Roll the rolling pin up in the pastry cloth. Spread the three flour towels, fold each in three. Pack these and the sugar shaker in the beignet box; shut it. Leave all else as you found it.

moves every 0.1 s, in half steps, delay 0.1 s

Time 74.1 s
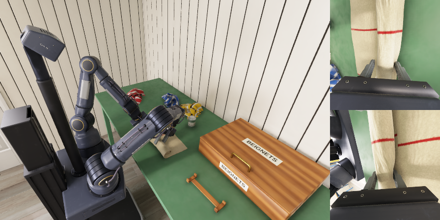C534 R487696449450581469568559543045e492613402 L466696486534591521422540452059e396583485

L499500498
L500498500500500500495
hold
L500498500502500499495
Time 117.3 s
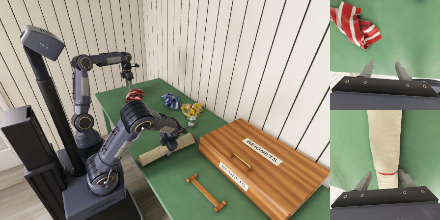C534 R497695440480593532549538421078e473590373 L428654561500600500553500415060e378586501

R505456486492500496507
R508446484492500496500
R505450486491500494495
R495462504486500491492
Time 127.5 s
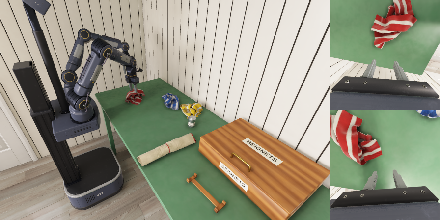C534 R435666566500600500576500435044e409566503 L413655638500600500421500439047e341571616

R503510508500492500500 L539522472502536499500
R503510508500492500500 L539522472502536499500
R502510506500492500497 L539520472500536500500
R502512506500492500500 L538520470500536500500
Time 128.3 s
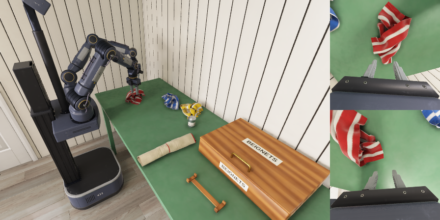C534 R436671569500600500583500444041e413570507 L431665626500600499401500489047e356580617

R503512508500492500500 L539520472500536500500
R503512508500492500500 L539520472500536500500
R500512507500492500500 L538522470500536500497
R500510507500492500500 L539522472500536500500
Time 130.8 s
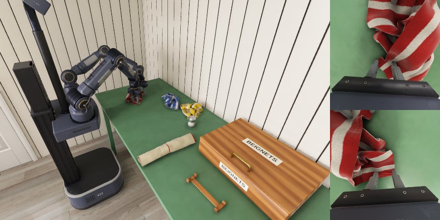C534 R434700580500600499588500453038e420586526 L443699618500600500407500536037e375603618

R499508498 L497508500
R499508498 L497508500
L500506500500500500497
L500506500500500500496
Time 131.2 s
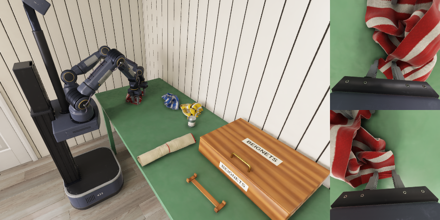C534 R434701580500600500588500453038e420587527 L443701617500600500407501536037e375603618

L497506500500500500509
hold
hold
hold
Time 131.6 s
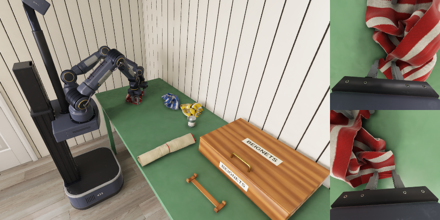C534 R434701580500600500588500453038e420587527 L443701618500600500407500536034e375603618

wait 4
R499506498500500500494 L499506498500500500495
hold
hold
hold
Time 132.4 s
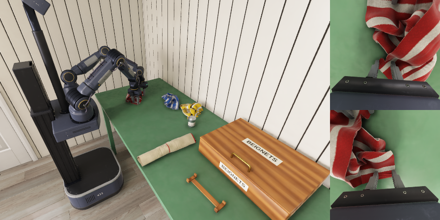C534 R434701580500600500588500453038e420587527 L444701617500600500407501536031e375603618

hold
hold
R498506497500498500494 L497506500500500500494
hold
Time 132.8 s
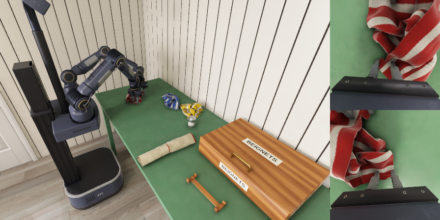C534 R434701580500600500588500453027e420587527 L444701617500600500407501536026e375603618

R498506497500500500500
hold
R498506497500500500494 L497506500500500500495
hold
hold
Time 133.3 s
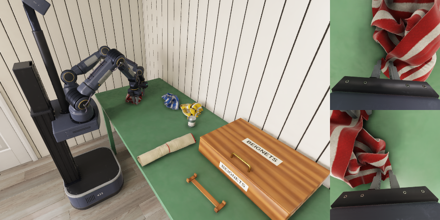C534 R434701580500600500588500453021e420586526 L444701618501600500407501536021e375603618

hold
R498506497498500501494 L497506500501500502494
hold
hold
hold
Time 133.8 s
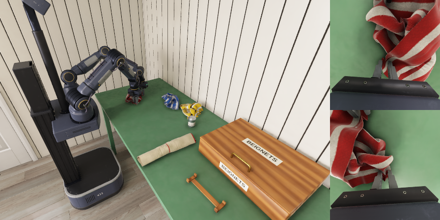C534 R434701580500600500588500453016e420587526 L444701618500600500407500536015e375603618

R498506497500500500494 L499506498500500500495
hold
hold
hold
R498506497498500501497 L496506498500500500497
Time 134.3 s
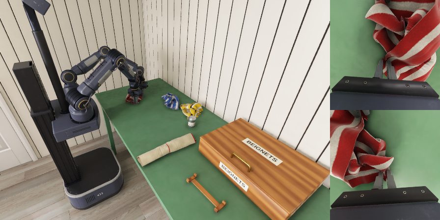C534 R434701580500600501588500453011e420586526 L444701618500600500407500536011e375603618

L496506498500500500497
hold
hold
R498506497500500500497 L497506500498500501497
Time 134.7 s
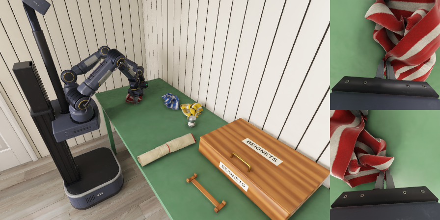C534 R434701580500600500588500453006e420587526 L444701618501600500407501536006e375603618

hold
hold
hold
R498508497499500498497
hold
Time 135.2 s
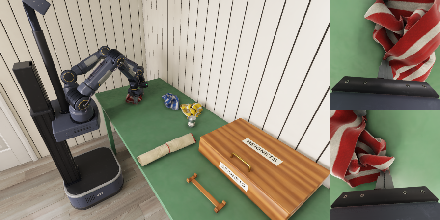C534 R434701580500600500588500453002e420587526 L444701618500600499407501536000e375603618

hold
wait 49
R498496497 L497494500
R498486497 L496484498
R499476498 L498474497
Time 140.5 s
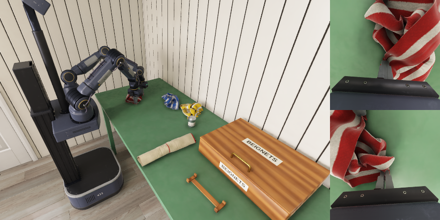C534 R434700580500600500588500453002e420586526 L443700618500600499407500536000e375603618

R498468497 L498468497502498499500
R500462493500502500500 L492464503502492499500
R502456489500504500500 L489458508500484500500
R502454486501506502500 L485454511500480500500
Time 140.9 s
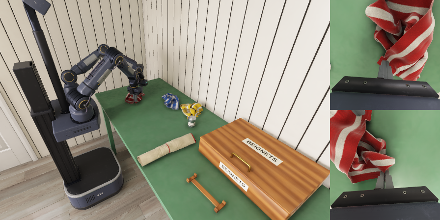C534 R434694579500600500588500452002e418582524 L443694618501600500406501533000e373599617

R501454484500506500500 L485452511500478500500
R501454484500506500500 L486452508500478500500
R502454486498506501500 L487454509500480500500
R504452485500506500500 L485452511501480502500
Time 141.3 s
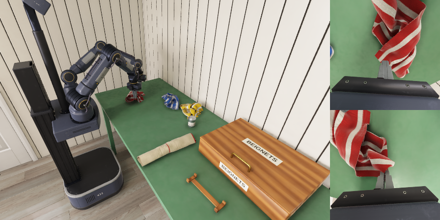C534 R435684576500600500586500449002e416577518 L440684620501600500402501518000e368592617

R502458486500506500500 L485456511500482500500
R499472491 L489472505500488500500
R499490498
hold
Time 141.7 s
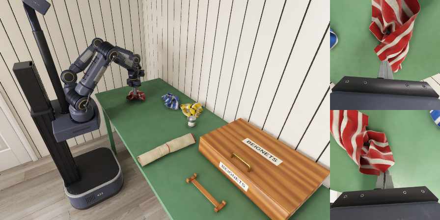C534 R435676574500600500584500446002e414573513 L438676622501600500400501506000e364588617

hold
L499498498
hold
hold
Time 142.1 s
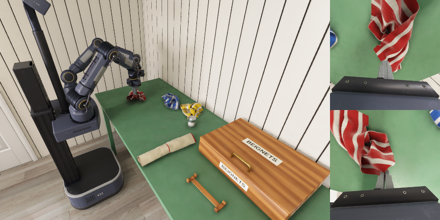C534 R435676574500600500584500446002e414573513 L438676622500600500400500505000e365588617

hold
L504510495500484500508
L506522491500470500513
L509526489500464500500
L509526489500464500520
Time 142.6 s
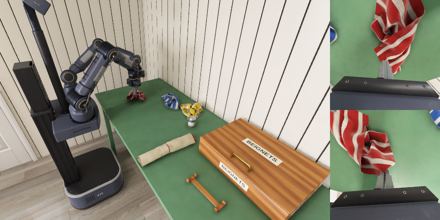C534 R435676574500600500584500446002e414573513 L439679621500600500400500491000e367589615

L509524489500464500500
L509526489500464500506
L507526490500464500500
L507526490500464500507
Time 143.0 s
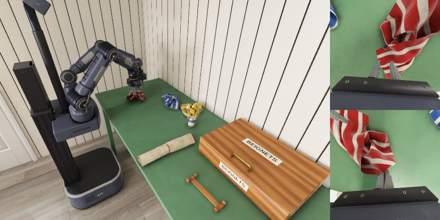C534 R435676574500600500584500446002e414573513 L441684619500600500405500468026e370591614

L507524490500464500500
L509524489500464500507
L509526489500464500500
L507526490502466499500
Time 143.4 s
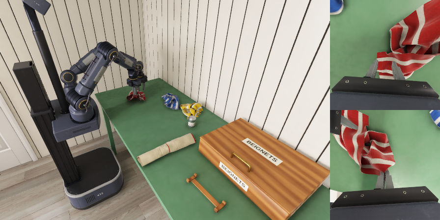C534 R435676574500600500584500446002e414573513 L443691617500600500420499440040e375595610

L503526493502478499500
L499526496
L497526500
L497526500
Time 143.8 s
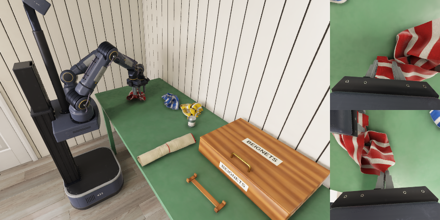C534 R435676574500600500584500446002e414573513 L444696616500600500428500430040e377597609

L500518500
L499510498
L497508500
L497508500
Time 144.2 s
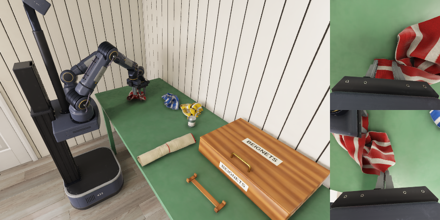C534 R436676574500600500584500446002e414573513 L444700616500600500428500430040e378599610

hold
hold
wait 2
L497506500500500500494
hold
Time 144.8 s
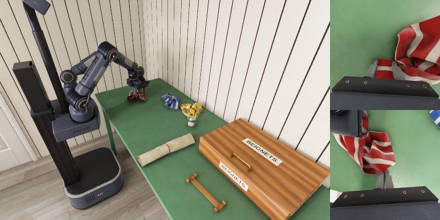C534 R435676574500600500584500446002e414573513 L444701616500600500428500430040e378600610

hold
hold
L497506500
hold
L497506500500500500494
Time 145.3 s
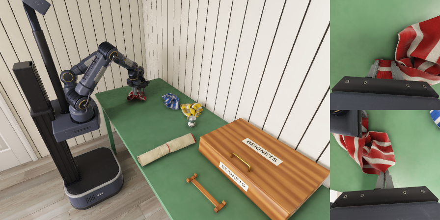C534 R435676574500600500584500446002e414573513 L444701616500600500428500430035e378600610

hold
L497506500500500500494
hold
L497506500500500500494
